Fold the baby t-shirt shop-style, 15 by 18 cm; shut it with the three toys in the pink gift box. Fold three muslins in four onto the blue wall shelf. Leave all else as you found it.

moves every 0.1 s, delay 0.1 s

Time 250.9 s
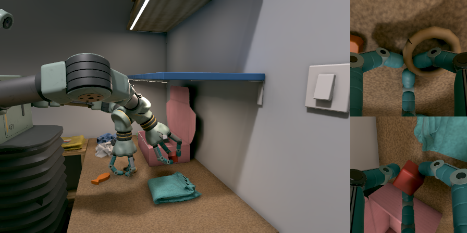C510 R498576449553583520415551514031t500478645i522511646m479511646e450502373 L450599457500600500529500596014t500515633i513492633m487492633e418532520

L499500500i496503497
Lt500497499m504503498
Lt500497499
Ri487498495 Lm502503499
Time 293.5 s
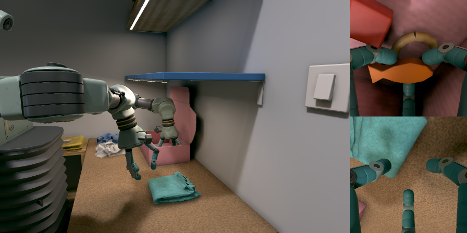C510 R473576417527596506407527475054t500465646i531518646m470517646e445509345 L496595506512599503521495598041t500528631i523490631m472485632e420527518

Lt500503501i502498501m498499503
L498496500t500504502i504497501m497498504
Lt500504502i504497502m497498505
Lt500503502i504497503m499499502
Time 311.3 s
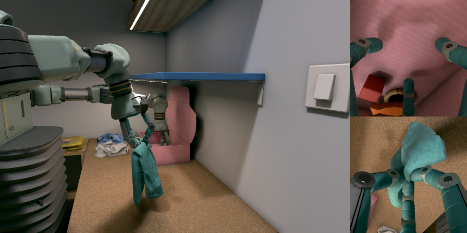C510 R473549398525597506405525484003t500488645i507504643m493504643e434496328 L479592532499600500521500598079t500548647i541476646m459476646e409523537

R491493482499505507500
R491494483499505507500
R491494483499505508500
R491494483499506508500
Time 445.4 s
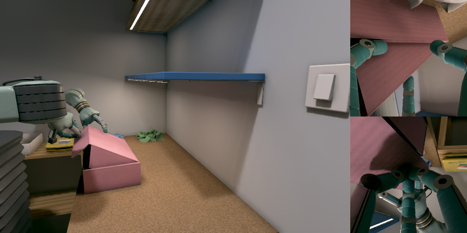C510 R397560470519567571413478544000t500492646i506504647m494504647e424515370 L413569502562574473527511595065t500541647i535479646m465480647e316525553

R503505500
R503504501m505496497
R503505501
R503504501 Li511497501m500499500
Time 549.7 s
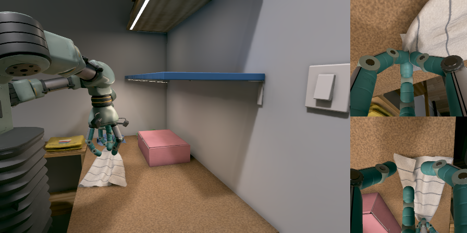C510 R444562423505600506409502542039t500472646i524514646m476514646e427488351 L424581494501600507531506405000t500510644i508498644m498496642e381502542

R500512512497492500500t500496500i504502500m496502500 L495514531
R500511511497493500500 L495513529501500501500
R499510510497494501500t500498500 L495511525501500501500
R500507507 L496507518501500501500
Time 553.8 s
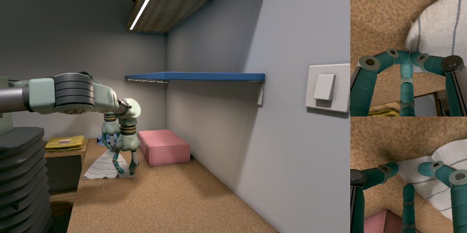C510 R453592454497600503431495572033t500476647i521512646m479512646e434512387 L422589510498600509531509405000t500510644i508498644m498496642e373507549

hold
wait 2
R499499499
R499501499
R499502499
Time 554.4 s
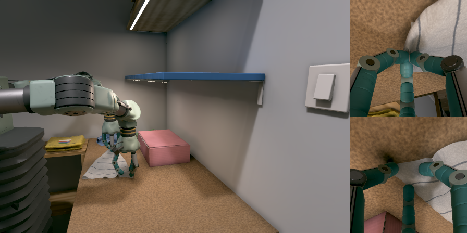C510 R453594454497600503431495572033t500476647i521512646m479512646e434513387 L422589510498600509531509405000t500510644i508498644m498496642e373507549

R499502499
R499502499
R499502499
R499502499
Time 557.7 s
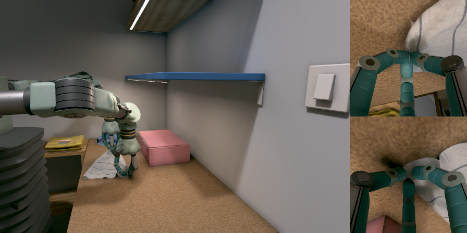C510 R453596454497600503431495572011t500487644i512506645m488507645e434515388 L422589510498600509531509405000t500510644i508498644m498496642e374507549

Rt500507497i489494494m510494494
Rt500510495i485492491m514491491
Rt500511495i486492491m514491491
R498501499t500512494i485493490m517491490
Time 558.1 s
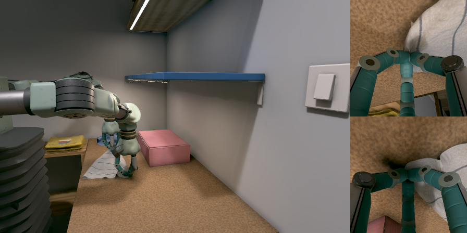C510 R453596454497600503431495572002t500491643i507502642m491504642e434515388 L422589510498600509531509405000t500510644i508498644m498496642e374507549

Rt500515491i482492487m521490486
R498502499t500515491i481493487m522489485
Rt500516491
hold
hold
Rt500516490m523488484
hold
Ri481492486
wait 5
R500499499
R501495499
R502492499
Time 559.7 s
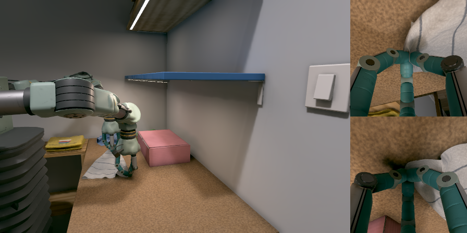C510 R453596454497600503431495572000t500492643i506500641m491504643e434515388 L422589510498600509531509405000t500510644i508498644m498496642e373507549

R502490499
R502489499
R503489499
R503489499
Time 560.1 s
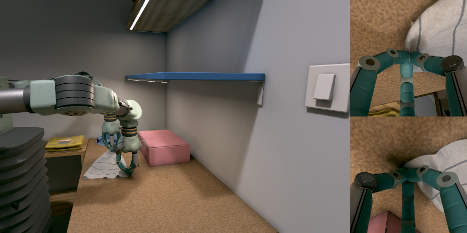C510 R454592454497600503431495572000t500492643i506500641m491504643e434513388 L422589510498600509531509405000t500510644i508498644m498496642e373507549

R502490499
R501493498
hold
hold
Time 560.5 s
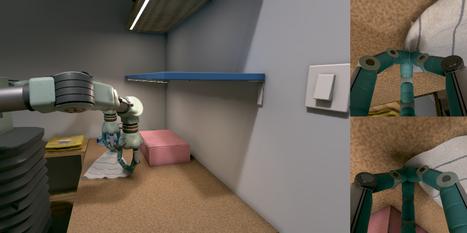C510 R456590454497600503431495572000t500492644i506500641m491504643e434511388 L422589510498600509531509405000t500510644i508498644m498496642e373507549

hold
R502498500501499499500 L501498499
R506498500501499497500 L504496500500500499500
R512497500501498495500 L509494500
R517496500501497493500 L514493501501500498500
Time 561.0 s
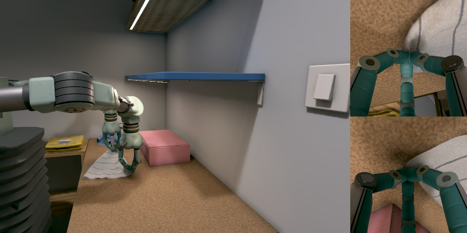C510 R458589454500600504430497571000t500492644i506500641m491504643e434511388 L423588510499600509531509405000t500510644i508498644m498496642e374507549

R521496501501496492500 L517492500501500497500
R523497501501496492500 L518493500501500497500
R524498501501496492500 L518494500501500497500
R524498501502496492500 L519496500
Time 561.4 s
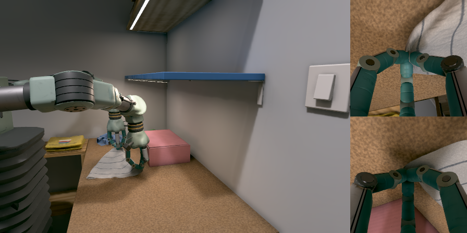C510 R466589455508600505426502568000t500492644i506500641m491504643e434511389 L430586510502600510532509405000t500510644i508498644m498496642e376506547

R524498500502495493500 L519497499501501497500
R524499500501495493500 L518498498
R524499499501496493500 L518498497501500497500
R523500500501496493500 L518498497501500497500
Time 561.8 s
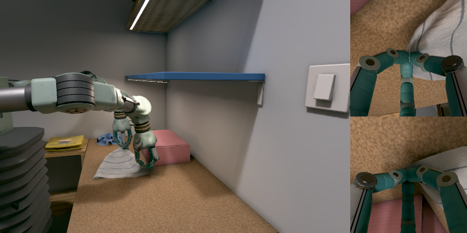C510 R477589455518598508423509563000t500492644i506500641m491504643e434512390 L438586510505599511531508405000t500510644i508498644m498496642e380506543

R523500499501496493500 L517498496501500497500
R521501499500496494500 L516499495
R516500499500497495500i480492486 L512499496500500498500
R510499499500498497500 L508499497
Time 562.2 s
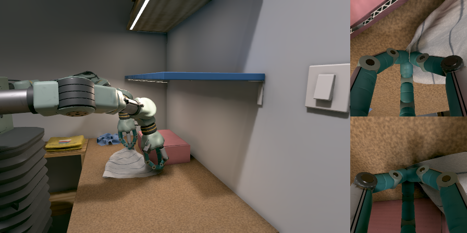C510 R486589456525596509420515559000t500492644i506500641m491504643e433515392 L445586509508599511531508405000t500510644i508498644m498496642e384507540

hold
hold
R499499499 L499498499
hold
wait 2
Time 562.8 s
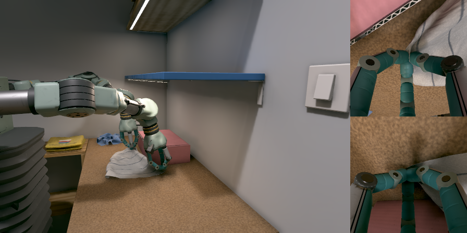C510 R487589456526596510420516558000t500492644i506500641m491504643e433515393 L446586509509599511531508405000t500510644i508498644m498496642e384507540

hold
L500498499m515512486
L501498499t500483490i478510484m515512487
R500498499500500499500 L503498499t500486492i481509487m512510490
R502499499501499498500 L503499499t500490495i485506491m507508494
R504499499 L502499499t500491496i487505493m505506496
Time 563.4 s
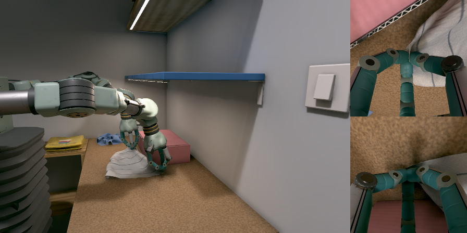C510 R487589456526596509420516558000t500492644i506500641m491504643e433515393 L446586509509599511531508405000t500510644i508498644m498496642e384507540

R504499499501500498500 L501498499t500494498i491502496m501504498
R505499499500500497500 L501498499t500502500i500497500m493499502
R506499499500499497500 Lt500508501i507493502m487495504
R508500499500499497500 L500498499t500507501m488496504
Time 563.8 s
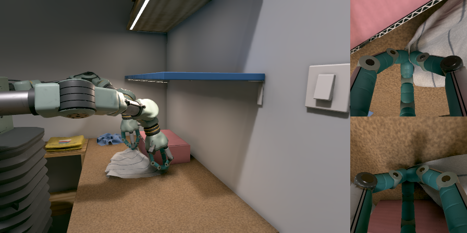C510 R490589456529595510420518558000t500492644i506500641m491504643e433516393 L448586509509599511531508405003t500512645i509496644m494495643e385507539

R509500500501499497500 L499496497t500510502i510493502m487494503
R509500500501499496500 L499492495500502500500t500505501i505497501m493497501
R512499499501499496500 L498482489500508501500t500507500i507496500m493496500
R514499498501499495500 L497473483500513502500t500503500i504498500m497498500
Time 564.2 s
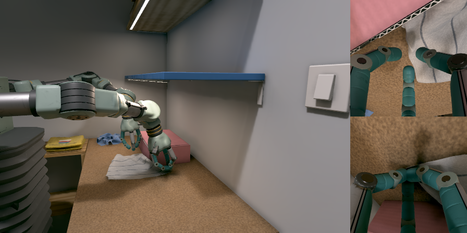C510 R493590456532594511420521557000t500492644i506500641m491504643e433517394 L448585508509599511531508405025t500521647i518490646m482490646e385506539

R514500497501499495500 L495474478500516503500t500504500i504498500m497498500
R511500498500499496500 L494482474499516504500
R507500498500499497500 L494490470499517504500
R505499499500499497500 L493493467499517504500
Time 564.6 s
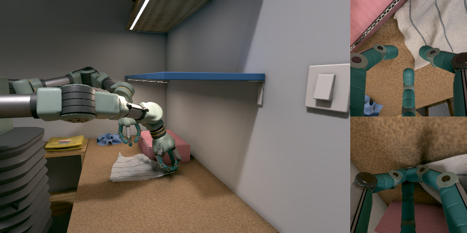C510 R499590456538592512421525556000t500492644i506500641m491504643e433519395 L446577501507599509512508401034t500525647i522487646m478488646e386501536

R504499498501499497500 L492495463499516504500
R504499498501500497500 L492496460498516504500
R503499498 L492497459498516503500
R502499498500500498500 L493497459498517503500
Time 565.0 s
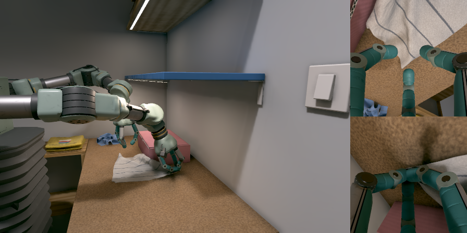C510 R501591456541590513421527555000t500492644i506500641m491504643e433520395 L444575488503600506490506401036t500526647i522487647m478487646e391499530

R501499499 L494499461499516502500
R501499499 L495501463499516501500
L495506464499515500500
R500498499 L496510465499515500500
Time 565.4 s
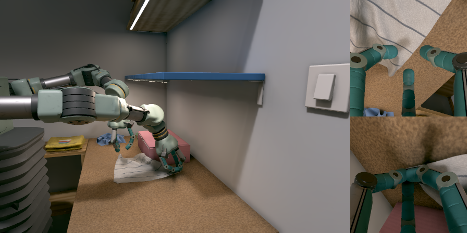C510 R503591456542590513422529555000t500492644i506500641m491504643e433521396 L442575473502600504468504405036t500526647i522487647m478487646e396498522

L496514468500514500500
R499499499 L498514473500512500500t500499500i499500500
L498511481500508500500t500496498i495503498m505503498
L498507488500505500500t500499500i499500500m501500500
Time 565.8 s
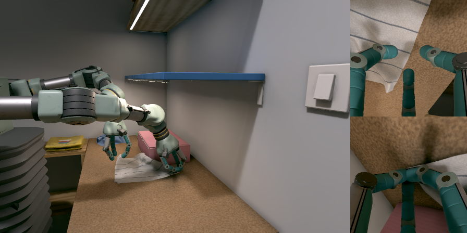C510 R503591456542590513422529555000t500492644i506500641m491504643e433521396 L440580460502600503451504413035t500526647i522487647m478487646e401501514

R498498499 L499502494
Li502499501m498499501
hold
hold
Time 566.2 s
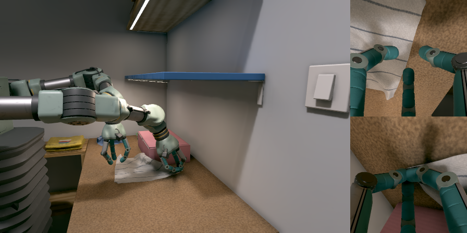C510 R503591456542590513422529555000t500492644i506500641m491504643e433521396 L440582457502600503447504415034t500525647i521488646m479488646e402503512

hold
hold
R498498499
L499499501
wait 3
R495495497502499503500 L500500495
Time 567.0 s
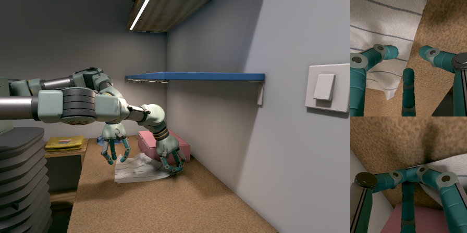C510 R503591456542590513422529555000t500492644i506500641m491504643e433521396 L440582458502600503448504415034t500525647i521488647m479488646e402503512

R492492496505498506500 L502501490
R489489494507498508500 L504502484
R488488493508498509500 L506504480
R490489493507498509500 L506506478
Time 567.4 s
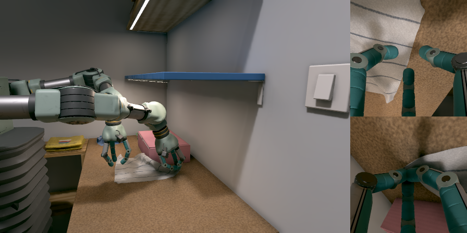C510 R501588455535592520419519555000t500492644i506500641m491504643e434520392 L442583454502600503448504415034t500525647i521488647m479488646e403503509

R492491494506498507500 L506506478500500499500
R493494496504498506500 L506507478
R494494496503499505500 L506507479
L504507483
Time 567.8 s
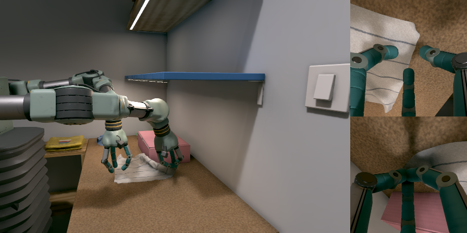C510 R498586453525593527416507554000t500492644i506500641m491504643e435519386 L445586445503600503448504415034t500525647i521488647m479488646e406506501

R497497498501500502500 L503505488
L501502493
hold
hold
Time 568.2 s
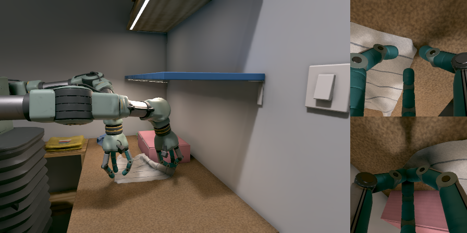C510 R497585452523593528416504554000t500492644i506500641m491504643e435519385 L446588441503600503448504415034t500525647i521488647m479488646e408508496

hold
hold
L500502503
L501505504501500500500
L502507506
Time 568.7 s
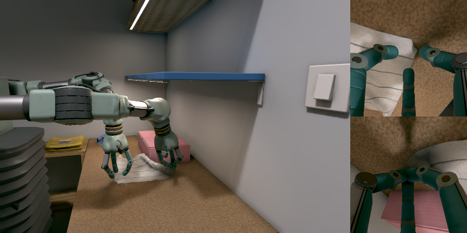C510 R497585452523593528416504554000t500492644i506500641m491504643e435519385 L446589441503600503448504415034t500525647i521488647m479488646e408508496

L502507505
L503507506
L503506505
L502504504
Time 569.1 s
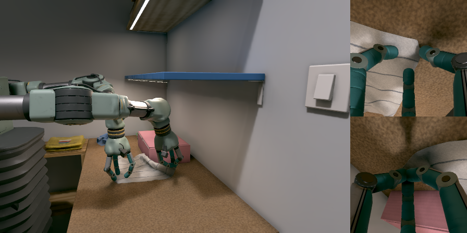C510 R497585452523593528416504554000t500492644i506500641m491504643e435519385 L448592443503600504448505415034t500525647i521488647m479488646e408510496

hold
hold
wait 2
L498500500
L498501500
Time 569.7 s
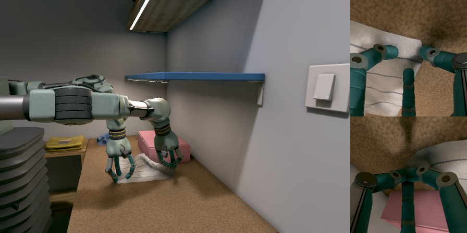C510 R497585452523593528416504554000t500492644i506500641m491504643e435519385 L448593444503600504448505415034t500525647i521488647m479488646e408511497

L499502500
L499502500
L499503500
L498503500
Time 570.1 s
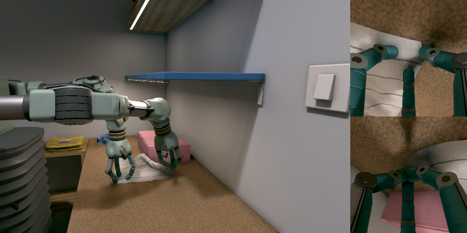C510 R497585452523593528416504554000t500492644i506500641m491504643e435519385 L448594444503600504448505415034t500525647i521488647m479488646e408512496

L499502500
L499499500
hold
hold
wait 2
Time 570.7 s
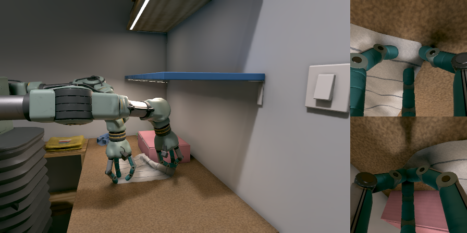C510 R497585452523593528416504554000t500492644i506500641m491504643e435519385 L448595444503600504448505415033t500525646i521488647m479488646e408513496

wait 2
L499500501
L499501501
Lt500500501
L499502500t500498500i499501500m501501500
Lt500496499i494503498m505503498
L499502501t500491497i488507495m512506495
Lt500489496i486508494m514508494
Lt500493497i492505496m509505496
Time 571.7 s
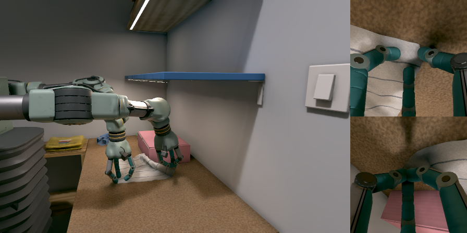C510 R497585452523593528416504554000t500492644i506500641m491504643e435519385 L448595443502600504447504415023t500521645i516490645m483490645e408513496

L499501501t500507503i508495504m492496504
Lt500508504i510494505m490494505
L498501500t500508504
Lt500505503i503498502m497498502
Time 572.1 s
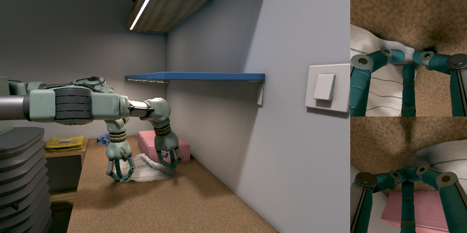C510 R497585452523593528416504554000t500492644i506500641m491504643e435519385 L448595444503600504448505415017t500516644i514492644m485492644e408513496

Lt500502501i498501500m502501500
Lt500498500i494504498m506504498
Lt500496499i491506496m509506496
Lt500495499i491506496m509506496
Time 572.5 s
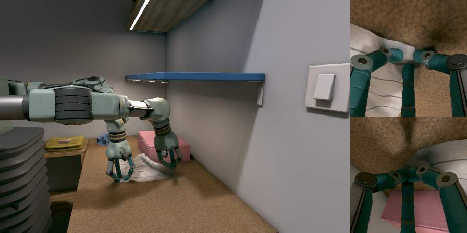C510 R497585452523593528416504554000t500492644i506500641m491504643e435519385 L448595444503600504448505415014t500515644i513492644m487492644e408513496

L499501501t500495498i492505496m508504496
Lt500494498i494503497m506503497
Li495502498
L499501501i497501499m503501499
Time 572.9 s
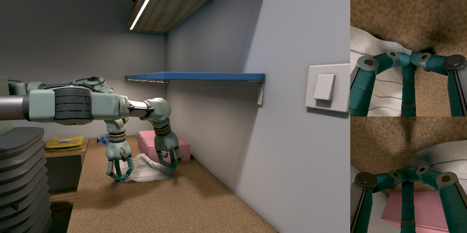C510 R497585452523593528416504554000t500492644i506500641m491504643e435519385 L448596444503600504447505415000t500511643i506497641m494497641e409513496

Lt500499500i499500500m501500500
L499502501t500501501i501499501m499500501
Lt500502502i502498502m498499502
hold
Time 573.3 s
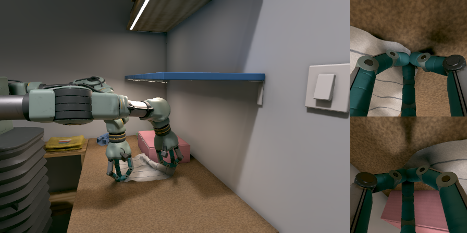C510 R497585452523593528416504554000t500492644i506500641m491504643e435519385 L448596444503600504448505415002t500510643i507496643m492496643e409513496

Lt500499501i497502499m503502499
L499502501t500497499i494503497m506503497
Lt500494498i491505495m509505495
Lt500492497i490506494m510505494
Lt500491496i488507492m512506492
Lt500490495i485508490m515507490
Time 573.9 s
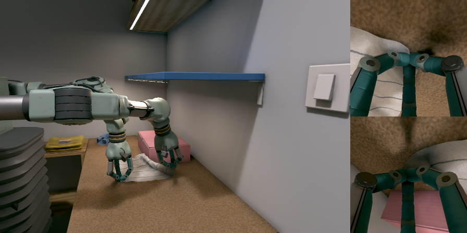C510 R497585452523593528416504554000t500492644i506500641m491504643e435519385 L448596443503600504447504415000t500507643i505498642m495498642e409514496

Lt500487493i482509487m517509488
Lt500486492i481510486m518510487
Lt500485491i480510485m519510485
Lm520510485
Li480511484
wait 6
R497498500 L499499501
R495498500 L497496501
R492497501 L495492500
R490497501499500500500 L493487498t500485491
R489496501 L492485497
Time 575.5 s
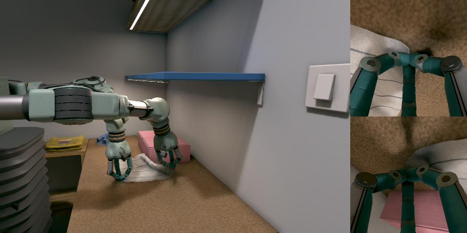C510 R496585453523593528416504554000t500492644i506500641m491504643e435518384 L447595444503600504448505415000t500507643i505498642m495498642e408513497

R489496501499500501500 L492485497
R490496501 L493486498m520511484
R491497501499500501500 L494488498t500502503i502498504m498498504
hold
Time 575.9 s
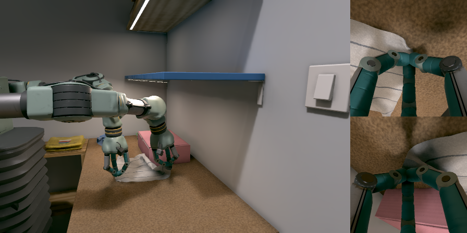C510 R493584453522594527416504554000t500492644i506500641m491504643e435517383 L445590443503600504448505415000t500507643i505498642m495498642e408509497

Li500499503
Lt500497501i497501501m503501501
Lt500496500i496502500
Lt500495500m504502500
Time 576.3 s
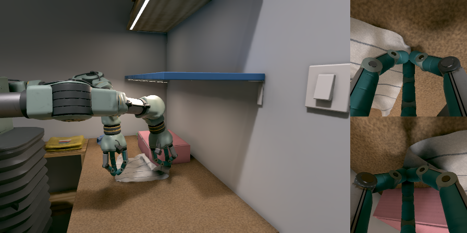C510 R492584453522594527416504554000t500492644i506500641m491504643e435516383 L444588442503600504448505415001t500509646i507496647m492496647e408508497

hold
L499498501t500498499i499501499m501501499
L500498501499500500500t500502499i501499499m499499499
L501498502499500501500t500507499i505497499m495497499
L501499503t500503499i503499499m497499499
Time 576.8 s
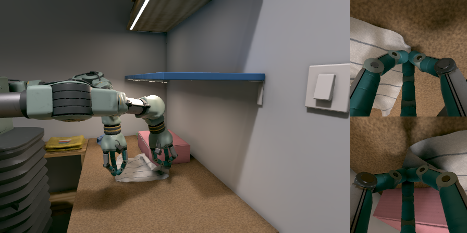C510 R492584453522594527416504554000t500492644i506500641m491504643e435516383 L444588442503600504448505415001t500508647i507496648m493496648e408508498

L501499503499500501500t500507500i507496500m493496500
L502499504t500504500i504498500m496498500
L503499504499500500500t500507500i507496500m493496500
L504499504t500504500i504498500m496498500
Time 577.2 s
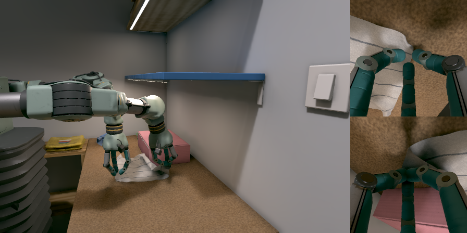C510 R492584453522594527416504554000t500492644i506500641m491504643e435516383 L445588443501600502448503415014t500515647i513493647m487493647e407508498

L504499504t500507500i506496500m494496500
L503499504t500504500
L503499504t500506500i506497500m494497500
L504500505i504498500m496498500
